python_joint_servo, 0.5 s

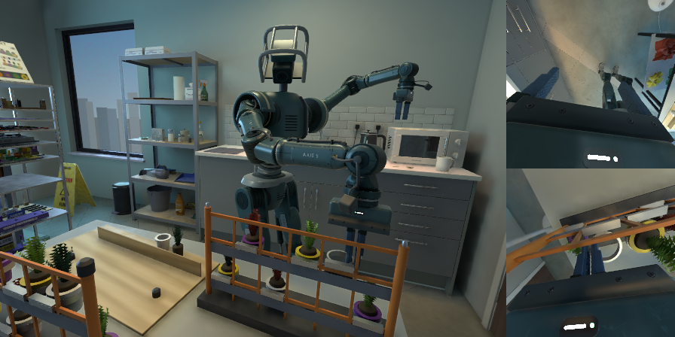R joints 67 40 -53 47 56 -91 71, 589 -453 193, 4 -11 -99, -94 -33 0, 5. L joints -21 124 33 90 122 -97 18, 419 405 485, 0 0 -100, 0 -100 0, 110. Torso joints 484. Base. Camera 759 -928 482, -68 70 -22, 71 70 3
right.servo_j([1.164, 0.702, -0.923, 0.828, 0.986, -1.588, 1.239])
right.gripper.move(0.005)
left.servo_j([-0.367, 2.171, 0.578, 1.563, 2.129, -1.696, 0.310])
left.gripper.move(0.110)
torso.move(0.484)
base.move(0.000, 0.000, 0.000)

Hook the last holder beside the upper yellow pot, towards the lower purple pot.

right.servo_j([1.144, 0.697, -0.922, 0.818, 0.982, -1.565, 1.236])
right.gripper.move(0.000)
